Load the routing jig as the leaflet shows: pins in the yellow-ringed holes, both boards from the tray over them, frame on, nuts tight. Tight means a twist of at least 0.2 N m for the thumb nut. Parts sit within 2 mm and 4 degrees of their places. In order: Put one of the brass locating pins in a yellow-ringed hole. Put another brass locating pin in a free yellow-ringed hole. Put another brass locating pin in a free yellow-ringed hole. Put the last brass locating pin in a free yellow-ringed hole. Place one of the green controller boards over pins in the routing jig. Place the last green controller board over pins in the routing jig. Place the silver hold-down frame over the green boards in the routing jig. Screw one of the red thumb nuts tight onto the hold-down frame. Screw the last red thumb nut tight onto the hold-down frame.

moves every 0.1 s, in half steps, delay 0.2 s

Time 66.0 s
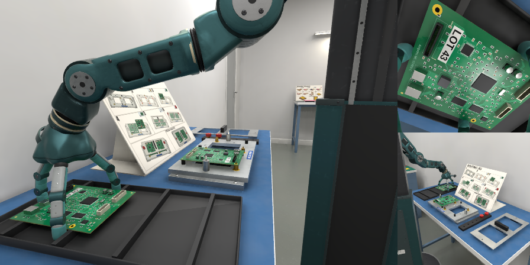C511 R438552343499600500597501476147t500423653i570541652m425543651e517470337

Ri480490505m520489506
Ri480491505m518490506
Ri480491505m519491506
R501498498i480491505m519491506
R498486499501502498500i479492504m520491506
R497466498501504498500i479492504m520491506
R500440504500510500500i479493504m520491506
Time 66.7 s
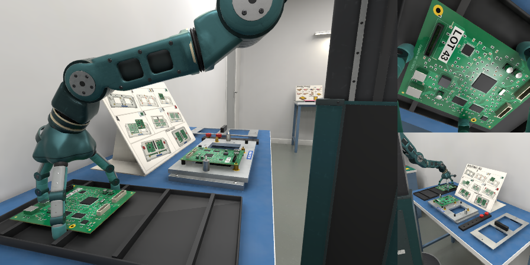C511 R438552343499600500597501476144t500425654i570540653m426543652e517471337

R513426513498518499500i479493504m520491506
R539430531498534499500i479494504m520491506
R561446545501550498500t499507502i478494504m520492506
R575470546501558498500t499507502i478494504m520492506
